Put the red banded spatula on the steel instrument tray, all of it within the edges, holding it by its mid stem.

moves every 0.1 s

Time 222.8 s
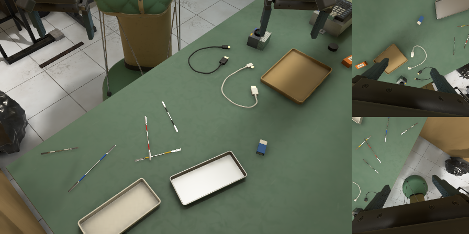C553 R432624402500600500400500508110e315588445 L565620397500600500400500508110e640590496

R499499501500500500489 L499498501
R503502498
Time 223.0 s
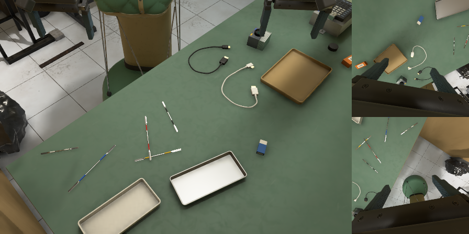C553 R432624402500600500400500508110e315588445 L565620397500600500400500508110e640590496

R509508494500499500477
R516514489500497500500
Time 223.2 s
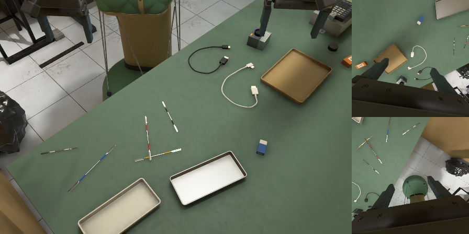C553 R435627400500600500400500507087e317589443 L565620397500600500400500508110e640590496

R522519484500497500489
R527523481500497500500
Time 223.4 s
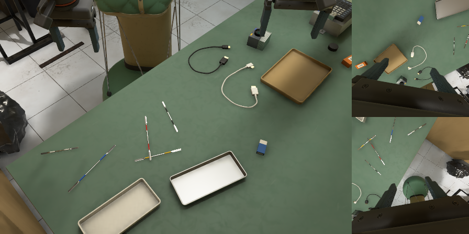C553 R441632396500600501400500504076e321591439 L565620397500600500400500508110e640590496

R529526479499497500488e530513478
R530526479499497499500e533513478
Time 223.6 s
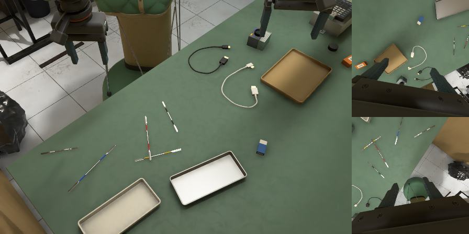C553 R447638391500600500400500502064e328594435 L565620396500600500400500508110e640590496

R531527478499497499489e534516478
R531527477499497500500e534517479
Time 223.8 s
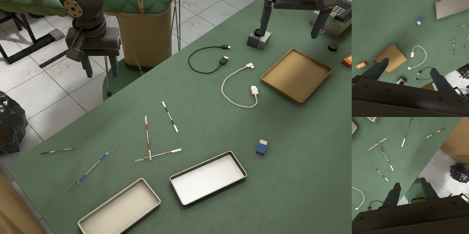C553 R454644385500600500400500500053e334596430 L565620397500600500400500508110e640590496

R530527478499497500489e535518480
R531528478500496500500e536518481
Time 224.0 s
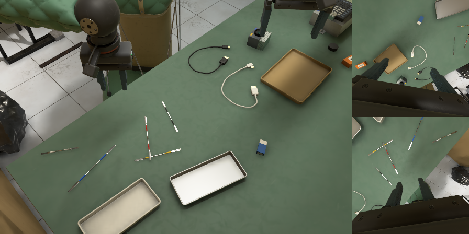C553 R461650380499600500400499497042e341600426 L565620397500600500400500508110e640589496

R530528478500496499488
R528530479499497499500
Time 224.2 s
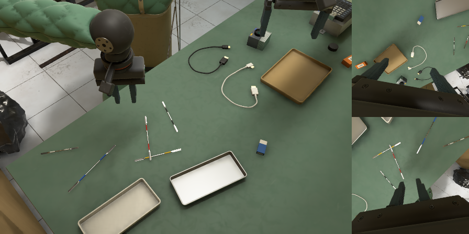C553 R468657375500600501400500494030e349603422 L565620397500600500400500508110e640589496

R525532481499497500500
R521534484499497500500
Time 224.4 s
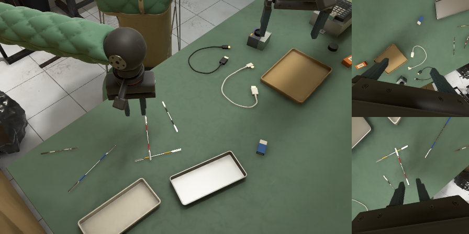C553 R473665371499600501400500492030e355607420 L565620397500600500400500508110e640589496

R517533488499497499500
R511531492499497499500
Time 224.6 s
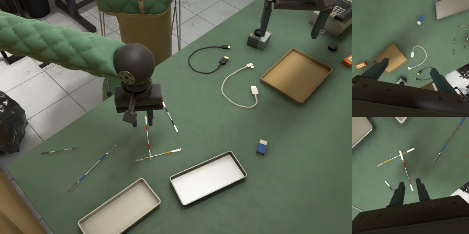C553 R477672368500600500401500490030e359612418 L565620397500600500400500508110e640589496

R506525496499497500500
R503518498499497500500
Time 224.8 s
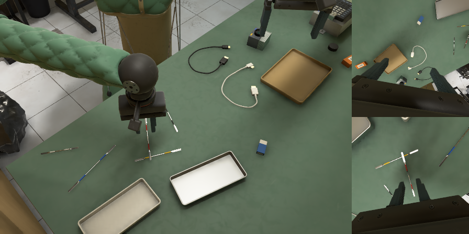C553 R478678367500600500401500487030e361615417 L565620397500600500400500508110e640589496

R501513500
R499507501
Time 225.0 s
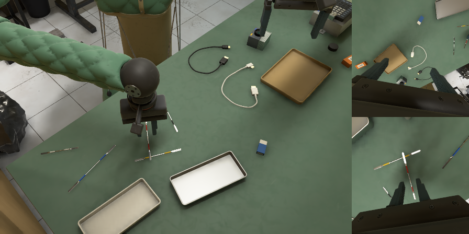C553 R478681367500600500401500486030e362617417 L565620397500600500400500508110e640589496

R499502501
R499499501500499500500
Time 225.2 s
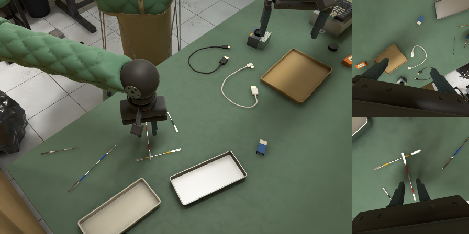C553 R478681367500600500401500486030e362617417 L565620397500600500400500508110e640589496

hold
hold
R499499500
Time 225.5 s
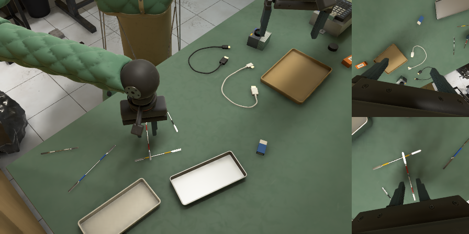C553 R478681367500600500401500485030e362617417 L565620397500600500400500508110e640589496

R500502500
R500504500
